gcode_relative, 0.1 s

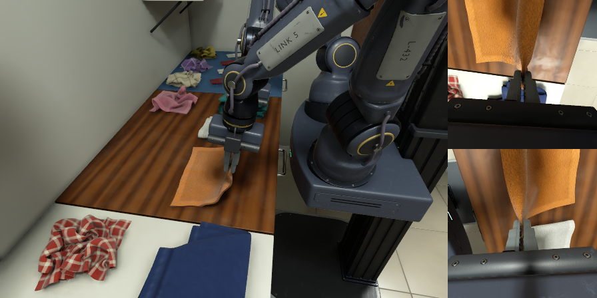R 325 45 934, 14 0 -99, 99 0 14, 3. L 324 249 933, 14 0 -99, -99 0 -14, 4. Base. Camera 229 719 1349, 18 -78 -61, -98 -21 -3

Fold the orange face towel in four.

T1 G91 G1 X-5.4 Y0.0 Z-4.2 A-0.1 B0.5 C0.0 S2.3
T2 G91 G1 X-5.2 Y0.2 Z-4.3 A0.0 B0.5 C0.2 S3.3
